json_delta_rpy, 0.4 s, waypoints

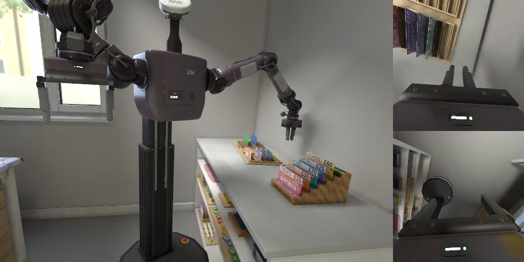R 319 -382 1134, 0 0 -100, 0 -100 0, 110. L 215 757 946, 0 0 -100, 43 90 0, 20. Base. Camera 820 -428 1198, -79 59 -19, 59 81 4

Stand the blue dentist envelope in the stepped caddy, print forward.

{"right": {"position": {"x": -0.1, "y": -0.1, "z": 0.0}, "rotation": {"roll": 0.1, "pitch": 0.0, "yaw": 0.0}}, "left": {"position": {"x": -28.0, "y": 27.8, "z": -10.3}, "rotation": {"roll": 0.1, "pitch": 0.2, "yaw": -24.9}}}
